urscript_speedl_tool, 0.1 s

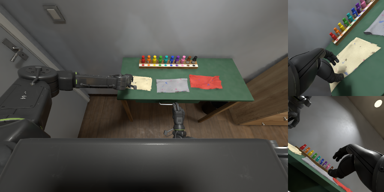R 194 631 254, 1 42 91, 0 -91 42, 33, tips 13 16 105, 20 62 106, 5 62 106, -8 34 55, -18 33 50. L -96 614 424, 1 100 9, -16 9 -98, 34, tips 13 -16 104, 20 -63 105, 5 -63 105, -8 -34 55, -18 -33 50. Base. Head 0 62. Camera 1490, 0 88 47, 100 0 0

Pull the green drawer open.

speedl(in_tool([-0.001, -0.048, 0.022, 0.00, 0.00, 0.00]), a=5) # right
rq_move(152) # right
set_thumb([0.000, 0.000, 0.000]) # right
set_index([0.000, 0.000, 0.000]) # right
set_middle([0.000, 0.000, 0.000]) # right
set_ring([0.000, 0.000, 0.000]) # right
set_little([0.000, 0.000, 0.000]) # right
speedl(in_tool([0.000, 0.000, -0.004, 0.00, 0.00, 0.00]), a=5) # left
rq_move(146) # left
set_thumb([0.000, 0.000, 0.000]) # left
set_index([0.000, 0.000, 0.000]) # left
set_middle([0.000, 0.000, 0.000]) # left
set_ring([0.000, 0.000, 0.000]) # left
set_little([0.000, 0.000, 0.000]) # left
set_base([0.000, 0.000, 0.00])
set_head([0.00, 0.00])
